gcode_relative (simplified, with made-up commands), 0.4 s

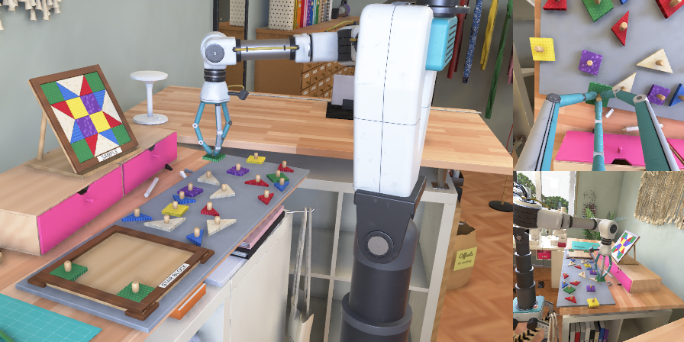R 584 -481 75, 0 0 -100, 30 95 0, 7, tips 0 -10 198, 9 5 198, -8 5 198. Base. Camera -98 801 572, 37 -86 -36, -91 -41 4

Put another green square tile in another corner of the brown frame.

G91 G1 X-4.4 Y92.9 Z0.2 A-0.1 B-0.1 C0.5 S5.8
